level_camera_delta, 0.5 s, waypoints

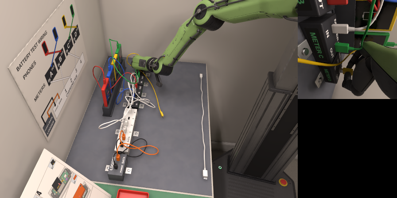R -40 776 978, 3 56 83, -99 -10 11, 0, tips 17 36 106, 19 55 109, 7 45 63, -10 43 56. Base. Camera 824, 0 73 69, 100 0 0

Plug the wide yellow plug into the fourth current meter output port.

R500503500500500500500t504520487i505481485m500500500 B500500500
